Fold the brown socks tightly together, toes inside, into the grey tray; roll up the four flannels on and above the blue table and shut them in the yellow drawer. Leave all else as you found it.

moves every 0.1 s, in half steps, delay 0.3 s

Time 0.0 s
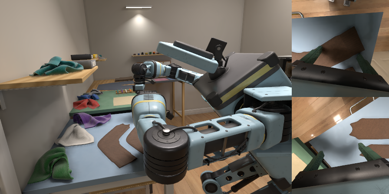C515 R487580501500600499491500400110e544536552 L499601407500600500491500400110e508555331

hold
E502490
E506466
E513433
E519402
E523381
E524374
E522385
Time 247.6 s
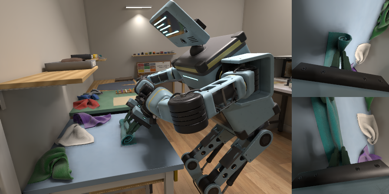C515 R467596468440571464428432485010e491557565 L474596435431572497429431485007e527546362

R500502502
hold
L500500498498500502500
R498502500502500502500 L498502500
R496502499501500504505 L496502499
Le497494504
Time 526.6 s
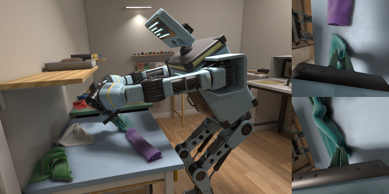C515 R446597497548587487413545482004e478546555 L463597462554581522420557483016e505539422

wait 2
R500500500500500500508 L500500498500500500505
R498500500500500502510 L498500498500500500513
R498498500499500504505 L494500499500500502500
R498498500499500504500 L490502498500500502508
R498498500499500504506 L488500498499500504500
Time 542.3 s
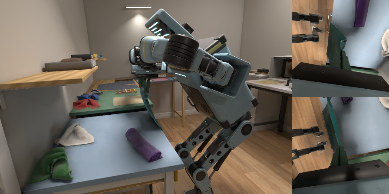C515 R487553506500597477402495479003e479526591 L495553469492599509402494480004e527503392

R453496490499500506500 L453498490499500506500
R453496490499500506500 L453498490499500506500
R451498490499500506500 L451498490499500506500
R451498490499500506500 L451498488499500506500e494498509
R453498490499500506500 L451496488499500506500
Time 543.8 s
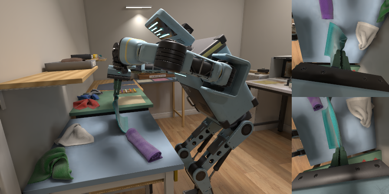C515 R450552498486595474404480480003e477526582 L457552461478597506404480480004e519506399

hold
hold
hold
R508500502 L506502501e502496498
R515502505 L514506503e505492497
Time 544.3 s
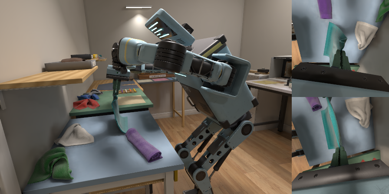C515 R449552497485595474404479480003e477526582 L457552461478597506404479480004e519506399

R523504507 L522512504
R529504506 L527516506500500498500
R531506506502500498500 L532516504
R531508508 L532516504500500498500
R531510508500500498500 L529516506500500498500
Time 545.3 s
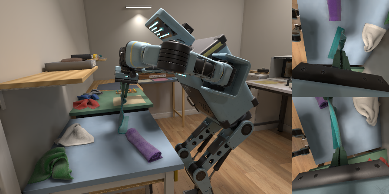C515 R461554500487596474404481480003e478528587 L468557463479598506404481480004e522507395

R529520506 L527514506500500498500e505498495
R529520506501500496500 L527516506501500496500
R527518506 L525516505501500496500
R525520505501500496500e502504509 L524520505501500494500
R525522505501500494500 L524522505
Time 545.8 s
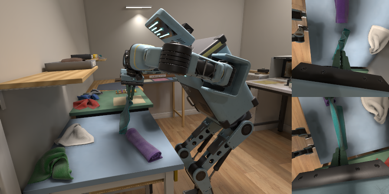C515 R469559502489596475403484480003e478531589 L475561465482598507403483480004e523508393

R525522505501500494500 L524520505501500496500
R520520504 L520516504501500496500
R514514503502500498500 L514512503501500496500
L506508499
R502502500500500498500
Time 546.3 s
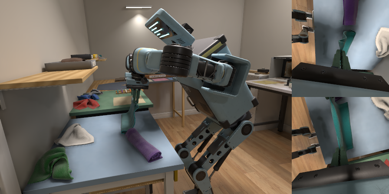C515 R477564503493597475403488480003e479533591 L482566466486599508403487480004e523510392

L500500500
hold
hold
hold
hold
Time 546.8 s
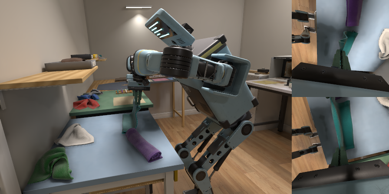C515 R478566504494597476403489480003e479534592 L484568467487599508403489480004e523511392

hold
R504506501 L504506501
R510512502 L510512502500500498500
R518518504500500498500 L516518503
R522522504 L520524504501500496500
R522526504500500498500 L522526504
R521528506501500496500 L522526504500500498500e500502500
R521528506 L520526504498500498500e498506500
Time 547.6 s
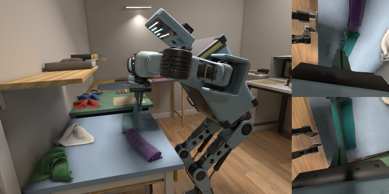C515 R481569504495597476403490480003e479535592 L486571467488599508403490480004e523512391

R522528504500500498500 L522526504499500496500e498508498
R520528504500500498500 L520526504501500496500
R520526504500500498500 L518524504
R520526504500500498500 L518526504
R520528504 L518528504500500498500
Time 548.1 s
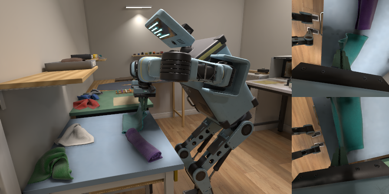C515 R487577506497597477402492480003e480540594 L492578468491599508402493479004e523515391

R518528504500500498500 L518526504
R518530504 L518526504500500498500
R518530504 L518526504
R518528504e505510505 L518528504
R518528504 L516528503
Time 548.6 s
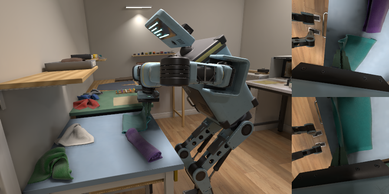C515 R492584507499597477402494480003e481545595 L497586469492599509402494479004e522518391

R516528503 L514526503
R516530503 L514526501500500500500
R516528503500500502506 L514524503500500502510
R512520502 L512518502500500502504
R510514502500500502507 L508512502500500502506
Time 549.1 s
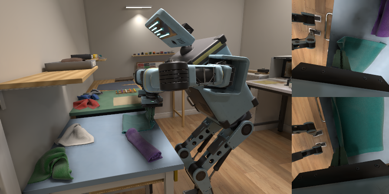C515 R497592508499597477402494480003e482549596 L501593470492599509402494480004e521522391

L504506501500500500500
R502502500500500500509 L502502500500500500508
R498494500500500498500 L500494500500500498500
R496486499501500496503 L498486500500500498504
R496482499 L494482499500500498500
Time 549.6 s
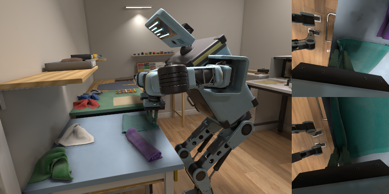C515 R499597508497597476402493480021e483552596 L504597471491599509402493480021e521525391

R496486499 L494484499500500498500
R498492500 L498490500
hold
hold
hold
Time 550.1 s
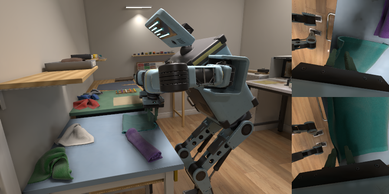C515 R499593508499597477402494480026e483550596 L503593470493599509402495480027e521523391

R492490500500500498500 L493490496500500498500
R480478498501500494504 L485480493501500496503
R470470498502498492500 L475472491501502494500
R464470499501494494500 L468470487504506493500e507482495
R461478500502484498500 L468478485503518496500
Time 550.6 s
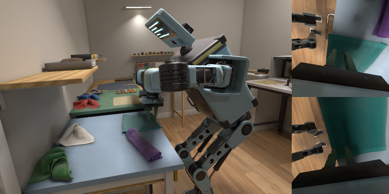C515 R496591508501597477402496480027e482549596 L501591470494599509402496480029e522522390

R465488501501472504500 L472488486500528502500
R471496500501468506500 L476496487499532504500
R473496503501468506500 L476496487499532504500
R475496501501468506500 L478496487499532506500
R475496501501468506500 L480496488499532506500
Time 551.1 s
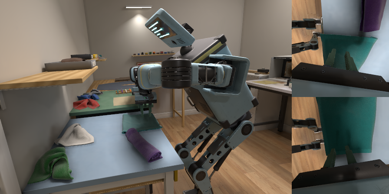C515 R488586508505598479406497465030e481545596 L494586467498599511400499495030e523520389

R477498501501470506500 L480498488501532504500
R479498502499470506500 L480498488501532504500
R479498502499468506500 L482498488499532504500
R479498502500468508500e498488500 L484498491499532504500e502496498
R482498500500468508500 L482498490499532504500
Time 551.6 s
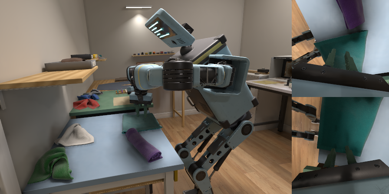C515 R481585508505598480423492436030e481544595 L488585463497599512404494529030e524522388

R482498500501468506500 L482498488499532504500
R479498502501468506500 L484500489501532504500
R479498502501468506500 L482500488501530504500
R479500502501468506500 L482500488499532506500
R479500502501470506500 L480498488499532506500
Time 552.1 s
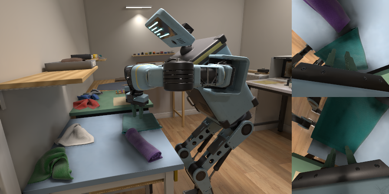C515 R476585508505598482444488418030e481542595 L483585460498599512416491554030e525522388

R479500502501470506500 L480500490501532504500
R478500499499468506500 L478500489501532504500e497498504
R476504499499468506500 L478504489499532504500
R475508501499468506500 L476508489499532504500
R475514501499468506500 L476514489499532504500
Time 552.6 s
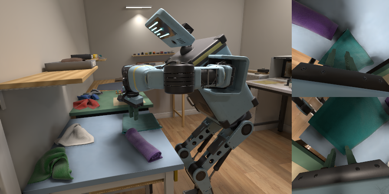C515 R470584509504599483472485405030e480541594 L478585457497599514437488576030e525524387

R476520499499468506500 L474518487499532506500
R476522499499468506500 L474522488499532506500
R476524499499470506500 L474524488499530506500
R480520500499476504500 L479522492499524504500
R486514499500482502500 L485514495500518502500
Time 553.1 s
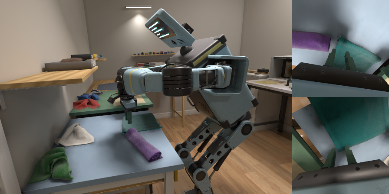C515 R463588509504598483503483402030e480543593 L471588454497599514463486592030e524525388

R494508501500490502500 L493508496500510502500
hold
R500500500
hold
L498500500
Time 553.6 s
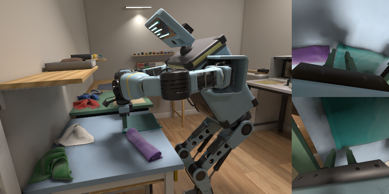C515 R459592509504598483520482404030e480544592 L467592452497599514480486597030e522529389

R500504500502500500500 L496504499
R498510500 L494510499
R498518500502500500500 L492520498
R498526500502502500500 L490526498498500500500e494504507
R498528500 L492528498
R498526500 L496526499
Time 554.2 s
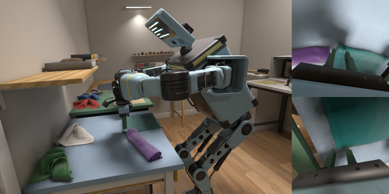C515 R459594509504599484520483403030e480545591 L466594452497599514480486597030e522530390

R500522500 L500524500
R500516500 L500514500
L500508500
hold
hold
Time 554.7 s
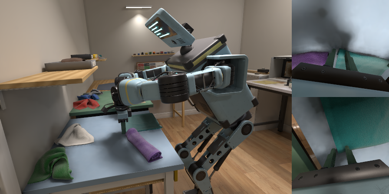C515 R459600509503599485519484403030e480548591 L465600451498599513480487597030e521532391

hold
R500502500
L500502500
R500504498502500500500 L500504500
R500504498
R500504500 L500504500
R500504500
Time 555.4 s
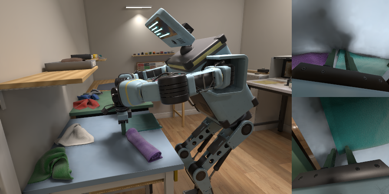C515 R459601509503599484519484403030e481548591 L465601451497599513480487597030e521533391

R500504500
hold
R500504500500500500496 L500504500500500500496
R500504498 L500502502
R500502498500500500495 L500502502500500500495
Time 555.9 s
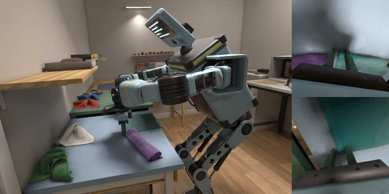C515 R459602508503599485520485403030e480548591 L465602451497599513480486597030e521533391

R500504498500500500493 L500502502
R500504498500500500492 L500504502500498500493
R500504498 L499504504
R500504498502500498497 L498504502498500500497
R500504498 L498502502
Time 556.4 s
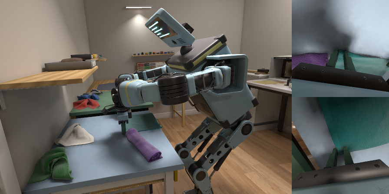C515 R459602508503599484520484403016e481549590 L465602452497599514480486597016e521533391

R500504498502500500495 L500504502500500500495
R501504496500500500500 L499504504
R501504496500500500497 L500504502500500500497
R501504496 L499502504
L499504504
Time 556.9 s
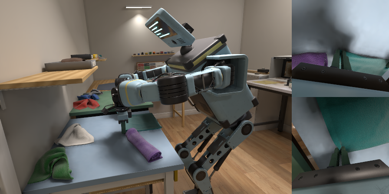C515 R459601507503599485520485403009e480548589 L465601453497599514479486597007e520533392

R500504498 L499504504
hold
R500504498500500500490
L500502502
hold
